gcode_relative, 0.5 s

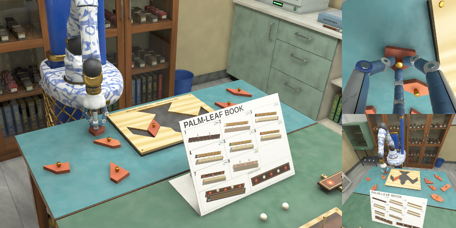R 375 -59 35, 0 0 -100, 79 62 0, 18, tips 0 -17 146, 14 8 146, -16 9 146. Base. Camera 1629 -526 849, -72 48 -50, 53 85 4

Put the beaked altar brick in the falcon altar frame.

G91 G1 X0.0 Y0.1 Z-2.8 A0.0 B0.0 C0.0 S0.0
M100 (thumb) 0.0 13.5 -5.3
M100 (index) -14.6 -8.0 -8.6
M100 (middle) 14.7 -8.3 -7.4
